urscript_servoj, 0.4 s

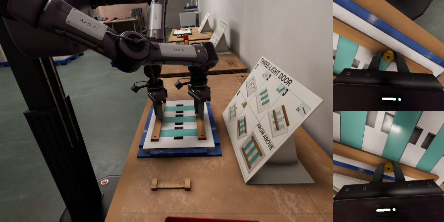R joints 53 -7 -55 37 -75 -50 91, 523 32 47, -1 0 -100, -40 92 0, 25. L joints 88 9 -131 102 -50 -10 -156, 346 37 48, 0 0 -100, -41 91 0, 37. Torso joints 807. Base. Camera 465 -772 489, -9 88 -46, 99 5 -9
servoj([0.9259, -0.1153, -0.9632, 0.6447, -1.3120, -0.8748, 1.5893]) # right
rq_move(197) # right
servoj([1.5413, 0.1522, -2.2836, 1.7818, -0.8649, -0.1661, -2.7156]) # left
rq_move(169) # left
set_torso([0.807])
set_base([0.000, 0.000, 0.0000])

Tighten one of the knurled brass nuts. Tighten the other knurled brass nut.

servoj([0.9288, -0.1178, -0.9660, 0.6416, -1.3084, -0.8725, 1.5827]) # right
rq_move(169) # right
servoj([1.5402, 0.1517, -2.2827, 1.7809, -0.8662, -0.1669, -2.7121]) # left
set_base([0.000, 0.000, 0.0001])
